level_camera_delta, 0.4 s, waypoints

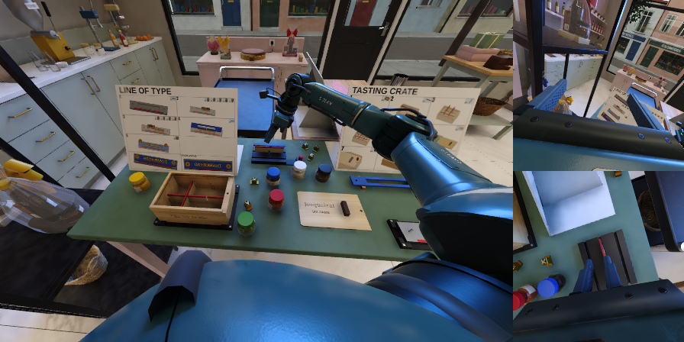R 44 380 549, -39 92 4, 14 1 99, 20. L -448 -17 53, -42 7 91, 90 -8 42, 110. Base. Head -19 46. Camera 477, 0 72 70, 100 0 0

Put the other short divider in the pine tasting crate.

R509502512501492499500 L500500500
